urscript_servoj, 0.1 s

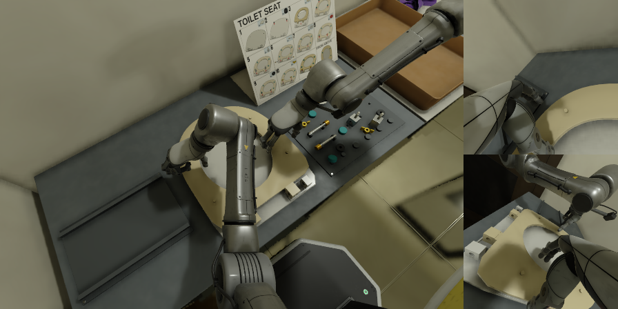R joints 66 51 -102 109 67 -20 -1, 533 -95 59, -3 1 -100, 18 98 0, 84, tips 10 1 134, 26 100 136, 7 101 136, -11 44 71. L joints 28 4 -28 79 -20 -107 94, 633 192 58, -3 1 -100, -37 -93 0, 83, tips 10 -1 134, 25 -101 135, 7 -101 136, -11 -43 71. Torso joints 843. Base. Camera 295 226 711, 40 -22 -89, -56 -83 -4
servoj([1.1556, 0.8846, -1.7803, 1.9048, 1.1731, -0.3467, -0.0089]) # right
rq_move(50) # right
set_thumb([0.010, 0.001, 0.134]) # right
set_index([0.026, 0.100, 0.136]) # right
set_middle([0.007, 0.101, 0.136]) # right
set_ring([-0.011, 0.044, 0.071]) # right
servoj([0.4932, 0.0697, -0.4914, 1.3706, -0.3471, -1.8705, 1.6398]) # left
rq_move(50) # left
set_thumb([0.010, -0.001, 0.134]) # left
set_index([0.025, -0.101, 0.135]) # left
set_middle([0.007, -0.101, 0.136]) # left
set_ring([-0.011, -0.043, 0.071]) # left
set_torso([0.843])
set_base([0.000, 0.000, 0.0000])

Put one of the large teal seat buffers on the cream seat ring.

rq_move(52) # right
set_thumb([0.010, -0.001, 0.134]) # right
set_index([0.024, 0.104, 0.136]) # right
set_middle([0.006, 0.090, 0.135]) # right
rq_move(49) # left
set_ring([-0.011, -0.044, 0.071]) # left
